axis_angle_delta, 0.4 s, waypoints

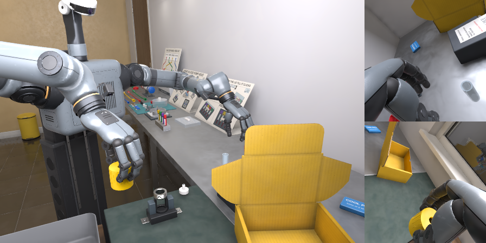R 533 -237 235, -1 0 -100, 100 6 -1, 37, tips 17 20 123, 26 71 125, 6 77 124, -14 68 121. L 545 313 136, -1 1 -100, -99 17 1, 46, tips 17 -15 124, 26 -77 125, 6 -78 124, -15 -77 121. Base. Camera 938 -558 496, -57 76 -30, 81 59 -4

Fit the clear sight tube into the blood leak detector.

right position: 0.0 -0.1 0.0; gripper: 2.3; thumb: 0.3 2.6 -0.8; index: 0.0 -1.0 -0.2; middle: 0.0 -1.4 -0.4; ring: -0.1 -0.1 0.0
left position: -1.7 -7.2 -1.4; rotation: -0.03 0.03 -1.00 6.9; thumb: -0.1 -0.1 0.0; index: 0.0 0.0 0.0; middle: 0.0 0.0 0.0; ring: 0.0 0.0 0.0
base: 0.0 0.0 0.0
